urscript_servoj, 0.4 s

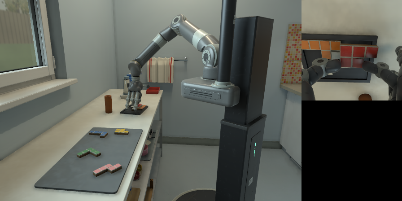R joints 25 59 38 92 -61 53 -99, 658 20 58, 1 1 -100, -47 88 0, 40, tips 0 -33 159, 30 98 175, 0 31 161, -30 98 176. Torso joints 807. Camera -468 965 479, 69 -67 -26, -70 -72 -1
servoj([0.4404, 1.0300, 0.6718, 1.6024, -1.0723, 0.9321, -1.7240])
rq_move(188)
set_thumb([0.000, -0.033, 0.159])
set_index([0.030, 0.098, 0.175])
set_middle([0.000, 0.031, 0.161])
set_ring([-0.030, 0.098, 0.176])
set_torso([0.807])

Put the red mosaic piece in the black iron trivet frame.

servoj([0.4214, 1.0690, 0.6555, 1.5634, -1.0784, 0.9486, -1.7587])
rq_move(213)
set_thumb([0.000, -0.023, 0.154])
set_index([0.030, 0.098, 0.176])
set_middle([0.000, 0.014, 0.154])
